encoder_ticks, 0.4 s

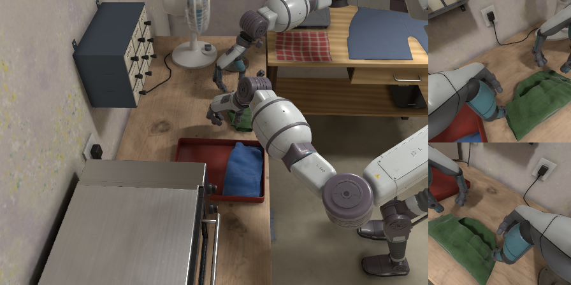R joints 88 53 -67 100 65 -60 36, 777 -218 875, -14 17 -97, 97 22 -10, 43, tips 21 26 154, 30 90 155, 6 90 155. L joints 91 33 -72 99 47 -66 59, 780 -21 875, -8 -20 -98, -98 19 5, 40, tips 21 -28 153, 30 -88 155, 6 -88 155. Torso joints 436. Base. Camera 700 984 1855, 9 -67 -74, -100 -9 -4
3048,2655,1287,3182,2786,1369,2462,43,21,26,154,30,90,155,6,90,155,3083,2418,1224,3178,2584,1292,2717,40,21,-28,153,30,-88,155,6,-88,155,436,0,0,2048

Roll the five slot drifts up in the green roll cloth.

3113,2583,1278,3078,2879,1231,2406,44,22,26,154,30,90,155,6,90,154,3114,2403,1243,3118,2707,1243,2658,40,21,-28,153,30,-88,154,6,-88,155,436,0,0,2048
